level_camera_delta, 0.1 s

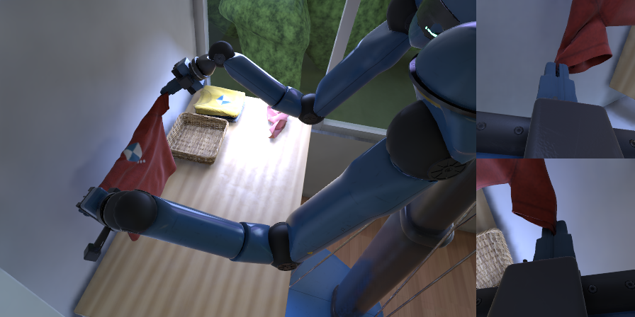R -212 631 835, -80 60 -2, -60 -79 15, 4. L -324 632 395, -70 60 40, 59 79 -15, 2. Base. Camera 1036, 2 75 66, 100 -3 0

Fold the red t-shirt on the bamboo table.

R505527503501502498497 L505526503499498498499 B500500500
